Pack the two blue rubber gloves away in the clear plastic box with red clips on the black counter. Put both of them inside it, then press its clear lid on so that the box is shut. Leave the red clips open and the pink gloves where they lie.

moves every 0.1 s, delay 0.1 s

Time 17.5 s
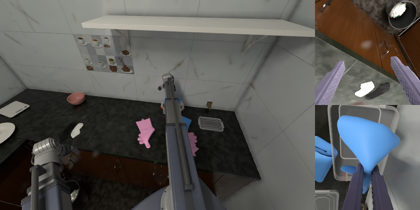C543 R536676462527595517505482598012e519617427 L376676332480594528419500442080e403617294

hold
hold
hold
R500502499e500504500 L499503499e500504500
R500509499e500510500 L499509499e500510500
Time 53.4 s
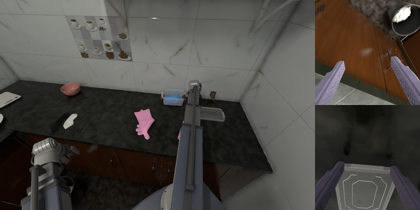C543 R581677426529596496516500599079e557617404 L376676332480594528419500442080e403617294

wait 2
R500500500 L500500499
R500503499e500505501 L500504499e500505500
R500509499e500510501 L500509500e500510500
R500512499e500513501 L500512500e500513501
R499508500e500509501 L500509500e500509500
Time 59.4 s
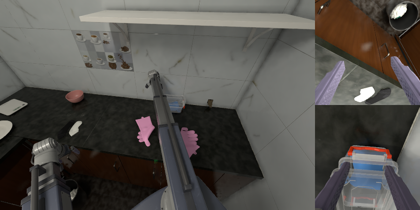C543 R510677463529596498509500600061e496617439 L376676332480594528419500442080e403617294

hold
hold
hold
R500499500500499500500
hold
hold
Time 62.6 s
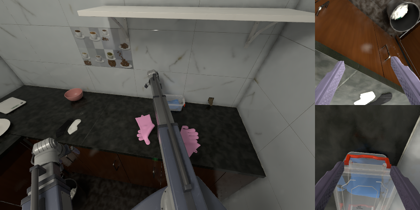C543 R509677464529596499508499600080e495617440 L376676332480594528419500442080e403617294

R500486499e501487501 L500486499e500487501
R500489499e501490500 L500490499e500490501
hold
L499499500
hold
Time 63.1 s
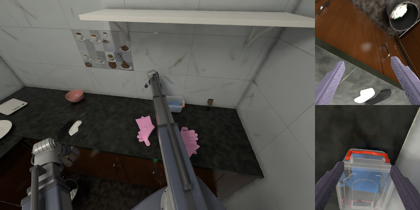C543 R509677464529596499508499600080e495617440 L376676331480594528419500442080e403617293

hold
hold
R511498498
R522498497499500499500
R535498496
R541497496499500498500
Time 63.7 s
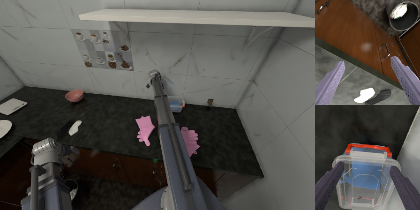C543 R515677463530595498508500600080e498617439 L376676332480594528419500442080e403617294

R546497496
R545497496500500498500
R538497496500500498500
R527497497
R515498498
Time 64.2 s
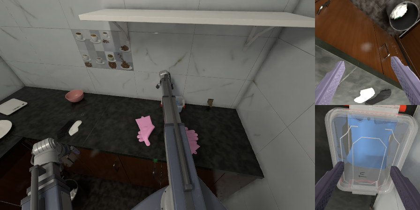C543 R535676461533595497508500600080e514617438 L376676332480594528419500442080e403617294

hold
hold
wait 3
R499500500 L500500499
R499501500 L500502499
R500502499 L500503499
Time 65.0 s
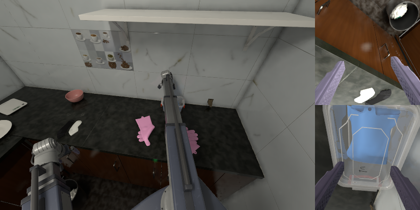C543 R537676461533594497508500600080e517617438 L376676332480594528419500442080e403617294

R500502499 L500503500
R500503499 L500503500
R500503500 L500504500
R500504500 L500505499
R500504499 L500505499
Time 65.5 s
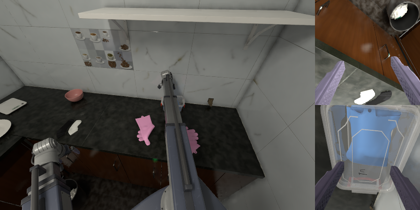C543 R537676461533594497508500600080e517617438 L376676332480594528419500442080e403617294

R500503499 L499504499
R500503499 L499503499
R500503499 L500503500
R500500500500500500500 L500499501
L500498501
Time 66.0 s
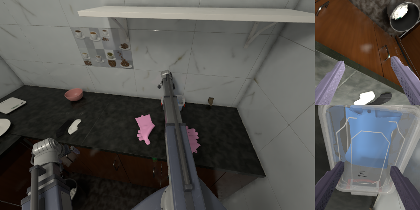C543 R537676462533594498508500600080e517617439 L376676332480594528419500442080e403617294

hold
hold
hold
hold
R500496500e500497500 L500496500e500497500
R500489500e500490500 L500489500e500490500
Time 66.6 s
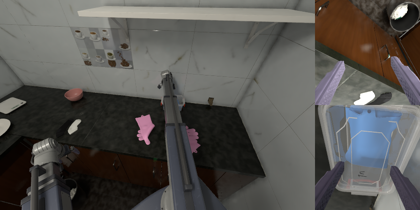C543 R537676462533594497508500600080e517617438 L376676332480594528419500442080e403617294

R500479500e500482500 L500480500e500482500
R500472499e499476500 L500472499e501476499
R500469499e498475500 L500470499e502475498
R500470499e498475500 L500471499e501475498
R500475500e501476500 L499476500e499476502
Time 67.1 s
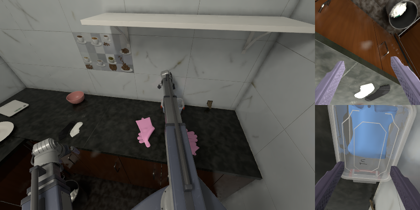C543 R537676462534594497508500600080e517618438 L376676331480594528419500442080e403618293

R500483500e502484500 L499484500e499484502
hold
L500499499
hold
hold
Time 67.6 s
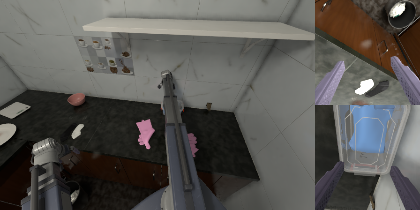C543 R537676462533594498508500600080e517617438 L376676331480594528419500442080e403617294

R501499497
R506500488503499502500
R514501477507499503500
R523501463510499505500
R528500455512498506500
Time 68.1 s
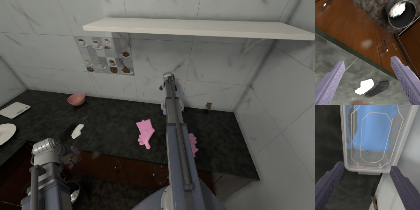C543 R541677456531595503507494600080e521617431 L376676331480594528419500442080e403617293

R531499451514498507500
R530497452514498507500
R525497460511498505500
R518497471508498504500
R510497485
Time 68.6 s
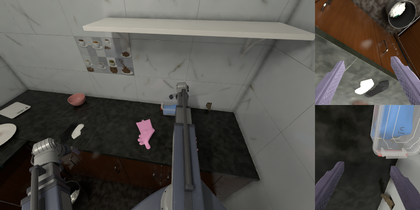C543 R555676435520595524505475597080e538617397 L376676332480594528419500442080e403617294

R504498494502500501500
hold
hold
hold
hold
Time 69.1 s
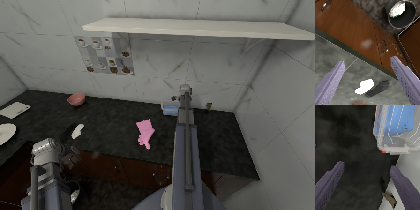C543 R557676432519595527506472596080e541617390 L376676332480594528419500442080e403617294

hold
hold
hold
hold
hold
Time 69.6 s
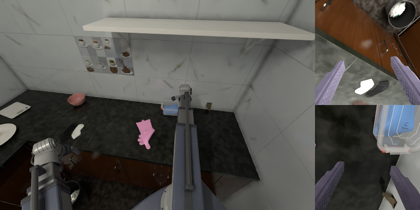C543 R557676432519595527506472596080e541617391 L376676332480594528419500442080e403617294

done
